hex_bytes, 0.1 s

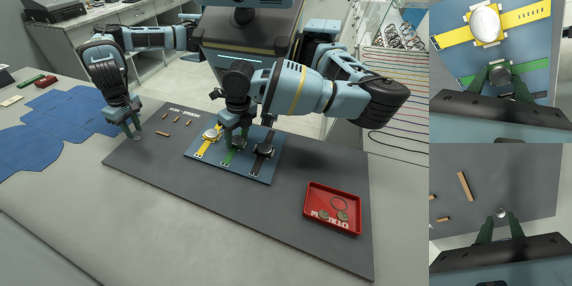R -302 444 507, 1 100 0, -44 1 -90, 32. L 48 446 453, 0 100 0, 80 0 60, 55. Base. Camera 493, -4 71 70, 100 5 0

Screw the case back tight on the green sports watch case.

800800800800800800B4E800800800800800800800800800800
